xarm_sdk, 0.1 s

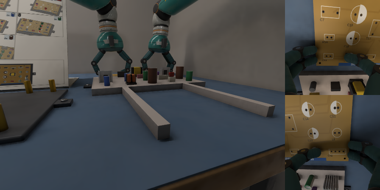R 698 -181 10, -2 8 -100, 13 -99 -8, 50, tips 0 -30 130, 12 37 133, -12 37 132. L 674 -10 9, 1 -7 -100, 15 -99 7, 51, tips 0 31 130, 12 -37 133, -12 -37 133. Base. Head -11 15. Camera 178 -18 67, 95 -19 -26, -19 -98 0
right.set_servo_cartesian([697.8, -181.3, 9.6, -175.3, 0.4, 7.6])
right.set_gripper_position(338)
right.move_thumb(0.0, -30.4, 129.9)
right.move_index(11.5, 36.8, 132.6)
right.move_middle(-11.5, 36.8, 132.5)
left.set_servo_cartesian([674.1, -10.4, 9.4, 175.9, 0.0, 8.5])
left.set_gripper_position(341)
left.move_thumb(0.0, 30.8, 129.9)
left.move_index(11.5, -36.6, 132.9)
left.move_middle(-11.5, -37.0, 132.6)
base.move(0.0, 0.0, 0.0)
head.move(-11.2, 15.1)

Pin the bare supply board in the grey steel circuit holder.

right.set_servo_cartesian([696.8, -175.4, 36.0, -174.9, 0.2, 8.1])
right.set_gripper_position(231)
right.move_thumb(0.0, -30.5, 129.9)
right.move_index(11.5, 24.3, 129.6)
right.move_middle(-11.5, 24.3, 129.5)
left.set_servo_cartesian([672.6, -16.2, 35.6, 175.2, 0.0, 8.2])
left.set_gripper_position(235)
left.move_thumb(0.0, 30.9, 129.8)
left.move_index(11.5, -24.1, 129.4)
left.move_middle(-11.5, -24.0, 129.1)
head.move(-11.4, 15.2)
